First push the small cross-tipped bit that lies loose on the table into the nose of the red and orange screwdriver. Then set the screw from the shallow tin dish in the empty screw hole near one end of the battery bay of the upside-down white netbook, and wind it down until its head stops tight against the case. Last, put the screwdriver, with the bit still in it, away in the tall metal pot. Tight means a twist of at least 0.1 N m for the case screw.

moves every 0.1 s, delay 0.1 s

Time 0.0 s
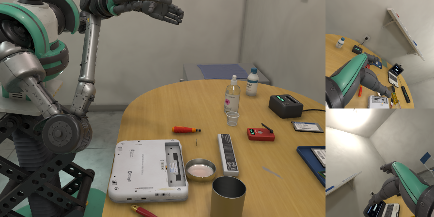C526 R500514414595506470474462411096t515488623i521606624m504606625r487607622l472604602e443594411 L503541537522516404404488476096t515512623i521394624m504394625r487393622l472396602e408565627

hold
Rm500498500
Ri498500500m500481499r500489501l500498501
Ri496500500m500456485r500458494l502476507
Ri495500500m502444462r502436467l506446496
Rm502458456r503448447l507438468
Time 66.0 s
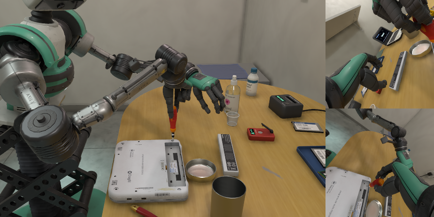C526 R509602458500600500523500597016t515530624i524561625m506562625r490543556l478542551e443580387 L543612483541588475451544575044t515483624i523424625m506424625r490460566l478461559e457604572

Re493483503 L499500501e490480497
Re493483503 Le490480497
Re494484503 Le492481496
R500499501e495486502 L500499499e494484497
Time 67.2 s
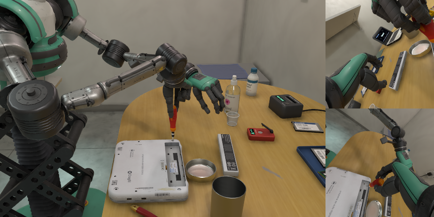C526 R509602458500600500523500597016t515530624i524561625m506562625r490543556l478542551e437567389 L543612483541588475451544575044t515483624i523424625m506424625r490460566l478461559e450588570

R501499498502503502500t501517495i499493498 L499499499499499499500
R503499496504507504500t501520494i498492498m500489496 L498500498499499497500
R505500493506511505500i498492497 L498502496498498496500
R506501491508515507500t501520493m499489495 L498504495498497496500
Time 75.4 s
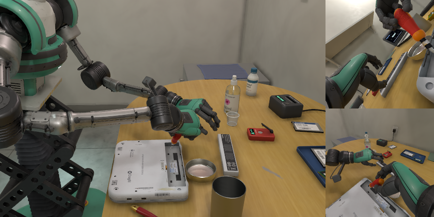C526 R513612445482583552588491546016t515530624i524560625m506562625r490543556l478542551e422567381 L540625473569568475454567557044t515483624i523424625m506424625r490460566l478461559e430606553

R497488522485467484500 L499500506e499500507
R494490522485468484500 L499500505
R491492522485468484500 L500499504
R490494520487467485500
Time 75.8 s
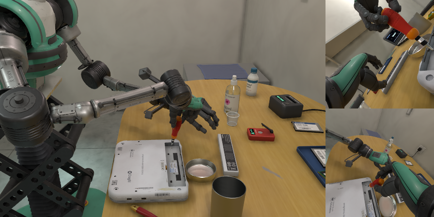C526 R512608453484596523554489584016t515530624i524560625m506562625r490543556l478542551e432570388 L539625476569568475454567557044t515483624i523424625m506424625r490460566l478461559e430606555

R490495517490466487500e519498512
R492498511493464491500t501521493i498490497m500488495 L499500500
R496499507496463494500
R499500504499462497500t501520494i498491497m500489496 L500500500
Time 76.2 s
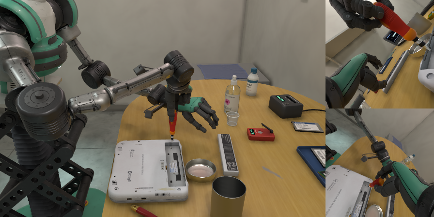C526 R508606459498600502504498600016t515530624i524560625m506562625r490543556l478542551e441569393 L539625476569568475454568557044t515483624i523424625m506424625r490460566l478461559e430607556

R500501502500461499500t501522492i498490496m500488494
R500501501500461500500t502525491i498488496m500486494
R501501502499461500500t502528489i498487495m499485493
R501501502499460500500e525484526
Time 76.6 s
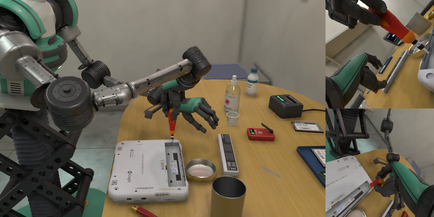C526 R508607461500600501456499590016t515530624i523560625m506562625r490543556l478542551e451570404 L539625476569568475454567557044t515483624i523424625m506424625r490460566l478461559e430607556

R500501502500460500500e523474521
R500501501500461500500e521469520
R500501501500462500500e518469520
R500501501500463500500e515472519
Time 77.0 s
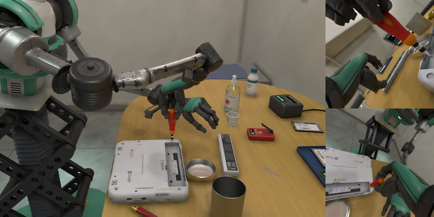C526 R508607462500600500410500543015t515531624i524560625m505562625r490543556l478542551e461560414 L539625476569568475454567557044t515483624i523424625m506424625r490460566l478461559e430606556

R500501502500466500500e512476518
R500501501500473501500e509481515
R500501501500480500500e506485510
R499500500500489500500t501520493i498491497m501488495
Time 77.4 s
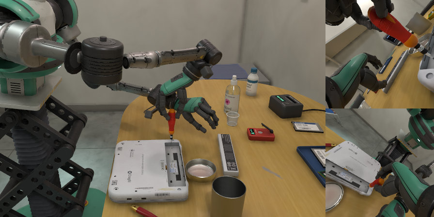C526 R508608462500600500400500496015t515531624i524560625m505562625r490543556l478542551e466550421 L539625476569568475454568557044t515483624i523424625m506424625r490460566l478461559e430606556

Rt501519494i498492497m501489495
Rm500489495
hold
hold
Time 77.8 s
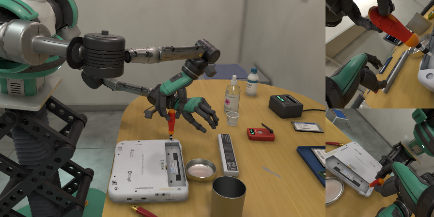C526 R508608462500600500401500486016t515530624i524560625m507562625r490543556l478542551e467548422 L539625476569568475454568557044t515483624i523424625m506424625r490460566l478461559e430607556

hold
R500500500
L500501501
hold
L499500500
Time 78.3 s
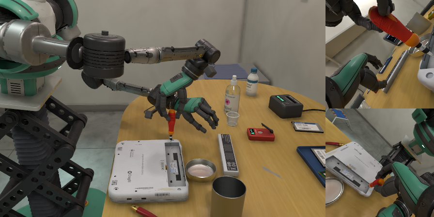C526 R508608462500600500401500486016t515530624i523560625m506562625r490543556l478542551e467548422 L539625477569568475454567557044t515483624i523424625m506424625r490460566l478461559e430607556

hold
hold
R500501500
R501502500e501496502
R501503499e501494502
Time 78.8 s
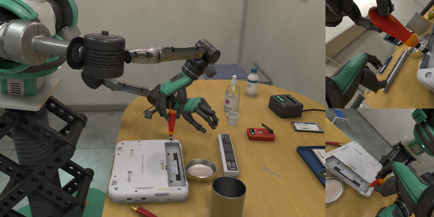C526 R508608462500600500401500486016t515530624i523560625m506562625r490543556l478542551e467548423 L539625476569568475454567557044t515483624i523424625m506424625r490460566l478461559e430607556

R500503499e501495502
R500503500
R500502500
hold
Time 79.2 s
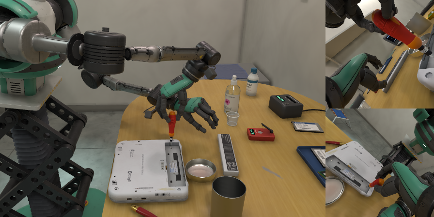C526 R509609462500600500401500486016t515530624i523560625m506562625r490543556l478542551e467546423 L539625476569568475454568557044t515483624i523424625m506424625r490460566l478461559e430606556

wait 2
R500500500
hold
R500501500
R500502500
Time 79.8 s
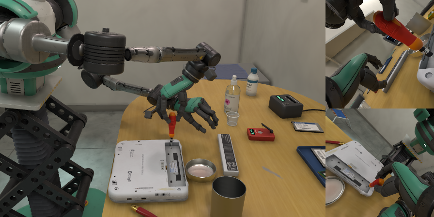C526 R509610462500600500401500486016t515530624i523560625m506562625r490543556l478542551e467547423 L539625476569568475454567557044t515483624i523424625m506424625r490460566l478461559e430606556

R500502500
R500502500
hold
R500501500
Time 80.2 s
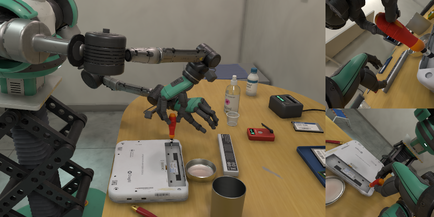C526 R509611462500600500401500486016t515530624i523560625m506562625r490543556l478542551e467547424 L539625476569568475454567557044t515483624i523424625m506424625r490460566l478461559e430606556

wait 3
R499500500
hold
R499501500
hold
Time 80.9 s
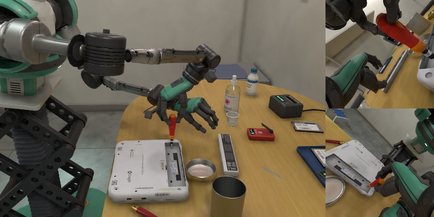C526 R509612462500600500401500486016t515530624i523560625m506562625r490543556l478542551e467547424 L539625476569568475454567557044t515483624i523424625m506424625r490460566l478461559e430606556

Rt502522493i498491497
Rt503524491i498490496m500487494
Rt503527490i498488496m500486494
Rt503528489i498488495m499486493
R499501500
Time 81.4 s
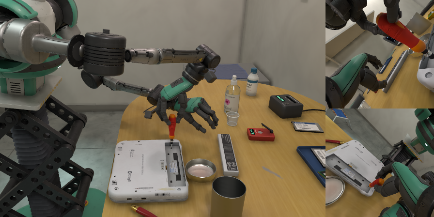C526 R509612462500600500401500486015t515530624i523560625m507562625r490543556l478542551e467547424 L539625476569568475454568557044t515483624i523424625m506424625r490460566l478461559e430606556

hold
hold
R500501500500510500500
R500501500500529500500
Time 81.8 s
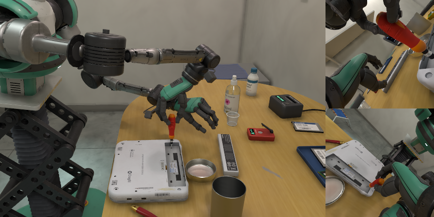C526 R508612462500600500401500486015t516531624i523560625m506562625r490543556l478542551e467547423 L539625476569568475454568557044t515483624i523424625m506424625r490460566l478461559e430606556

R500502500500543500500
R500501499500547500500t502524491i498489496m500486494
R499501499500547500500t502527489i498488495m500485493
R499501500500548500500
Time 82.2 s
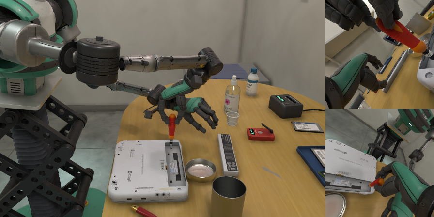C526 R509612462500600500408500538015t515531624i523560625m506562625r490543556l478542551e463550415 L539625476569568475454568557044t515483624i523424625m506424625r490460566l478461559e430606556

R500501500500538500500i498488496
R500501500501519500500
hold
R501501500500501500500
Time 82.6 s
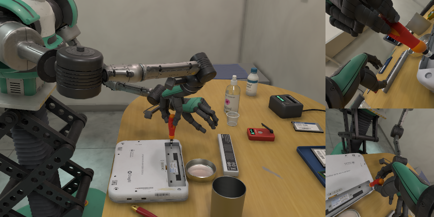C526 R508612462500600500438500578015t515531624i524560625m506562625r490543556l478542551e457552404 L539625476569568475454568557044t515483624i523424625m506424625r490460566l478461559e430606556

hold
hold
R500501500500502500500
R500502500500519500500
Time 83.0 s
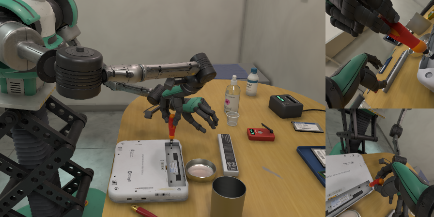C526 R509612462500600500439500579015t516531624i524560625m506562625r490543556l478542551e457552404 L539625476569568475454568557044t515483624i523424625m506424625r490460566l478461559e430606556

R499502500499540499500
R499502499499551499500
R499503499500554500500
R499503499500555500500
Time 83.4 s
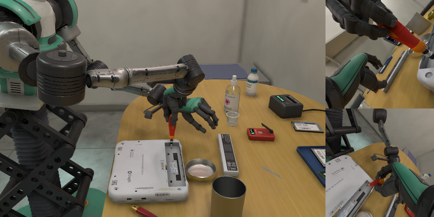C526 R509612462500600499482501598015t514531624i524559625m506563625r490543556l478542551e448552394 L539625476569568475454568557044t515483624i523424625m506424625r490460566l478461559e430606556

R499503499500555500500
R499503500499554499500
R499503500499553499500t506528489
R500502500500554499500 L501500500
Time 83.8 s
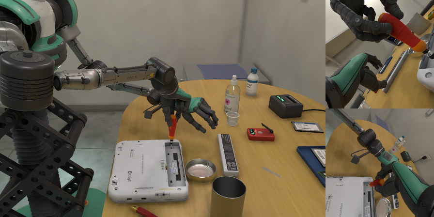C526 R509612462499600499549501587015t513531624i524559625m506563625r490543556l478542551e437549384 L539625476569568475454568557044t515483624i523424625m506424625r490460566l478461559e430606556

R501502499500555500500
R501502499500556500500
R501502499499555499500
R501502500498555499500
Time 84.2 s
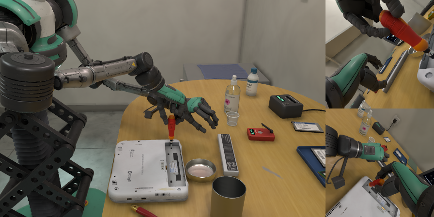C526 R508612462499600501598501518015t513530624i524559625m506563625r490543556l478542551e438551386 L539625476569568475454568557044t515483624i523424625m506424625r490460566l478461559e430606556

R501502500498555499500
R501502499499555500500
R500502499499554500500t507528489
R500502500498554500500
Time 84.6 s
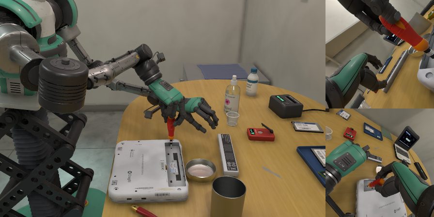C526 R509612462500600501587500451015t513531624i524559625m506563625r490543556l478542551e451557398 L539625476569568475454568557044t515483624i523424625m506424625r490460566l478461559e430606556

R500502501498554501500
R500503500499554501500
R500502498498552501500
R500501498498535501500
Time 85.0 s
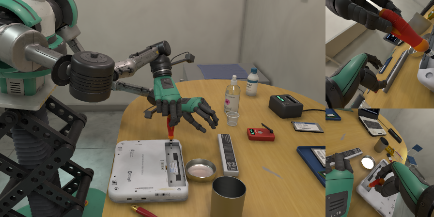C526 R509612462500600501517501401015t514531624i524559625m506563625r490543556l478542551e462555414 L539625477569568475454568557044t515483624i523424625m506424625r490460566l478461559e430606556

R500501499499515500500t508527489
hold
hold
hold
